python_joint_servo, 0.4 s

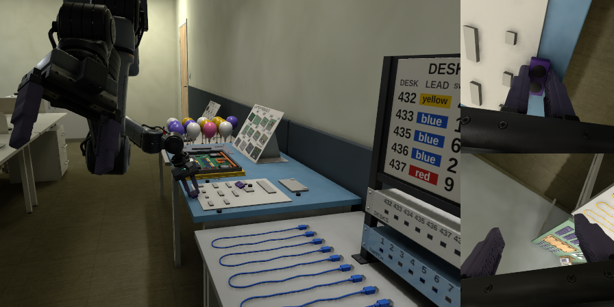R joints -6 6 94 134 4 -98 -44, -14 -706 389, -10 -67 -74, 75 43 -49, 94. L joints -14 16 -55 105 50 -65 98, 269 73 21, 32 1 -95, -95 -1 -32, 23. Torso joints 624. Base. Camera 68 -1143 490, 27 93 -25, 96 -27 1
right.servo_j([-0.102, 0.106, 1.632, 2.340, 0.070, -1.717, -0.760])
right.gripper.move(0.094)
left.servo_j([-0.253, 0.278, -0.962, 1.829, 0.867, -1.131, 1.715])
left.gripper.move(0.023)
torso.move(0.624)
base.move(0.000, 0.000, 0.000)

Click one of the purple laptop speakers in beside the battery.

right.servo_j([-0.102, 0.106, 1.633, 2.340, 0.070, -1.716, -0.761])
left.servo_j([-0.247, 0.266, -0.752, 1.950, 0.765, -1.503, 1.606])
left.gripper.move(0.013)
